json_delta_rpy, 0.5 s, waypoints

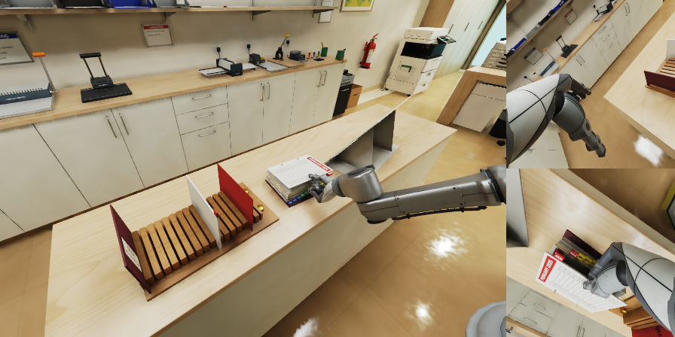R 659 -371 78, 96 24 -12, -12 -4 -99, 0, tips 18 45 134, 18 58 135, 7 48 68, -11 46 60. L 430 499 378, 0 0 -100, -100 -1 0, 104, tips 9 10 133, 25 -112 135, 6 -113 135, -11 -113 131. Base. Head -14 38. Camera 138 -20 587, 76 -19 -62, -24 -97 0

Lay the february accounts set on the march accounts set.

{"right": {"position": {"x": 0.9, "y": 1.5, "z": -5.7}, "rotation": {"roll": -0.2, "pitch": 0.4, "yaw": 0.0}, "thumb": {"thumb_x": 5.0, "thumb_y": 39.0, "thumb_z": -22.0}, "index": {"index_x": 9.0, "index_y": -41.9, "index_z": -28.0}, "middle": {"middle_x": 0.0, "middle_y": -0.1, "middle_z": -0.2}, "ring": {"ring_x": 0.0, "ring_y": 0.0, "ring_z": -0.1}}, "left": {"position": {"x": -0.3, "y": 0.2, "z": 0.2}}, "base": {"forward": 0.1, "left": 0.0, "turn_left": 0.0}}
